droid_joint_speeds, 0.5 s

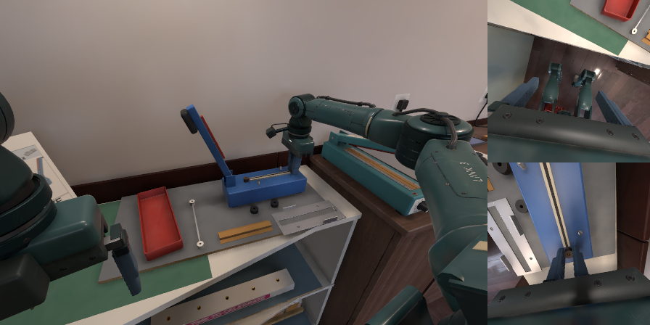R joints 100 57 -103 62 97 -87 -73, 538 -472 82, 1 0 -100, 98 -20 1, 15. L joints 108 28 -79 122 114 -97 98, 296 60 202, 0 0 -100, 0 -100 0, 110. Torso joints 257. Base. Camera 108 -44 449, 75 -42 -51, -49 -87 0

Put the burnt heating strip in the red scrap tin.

[0.07, -0.01, 0.03, -0.02, -0.01, -0.11, -0.01, 0.92, 0.00, 0.00, 0.00, 0.00, 0.00, 0.00, 0.00, 0.00, 0.000, 0.000, 0.000, 0.000]
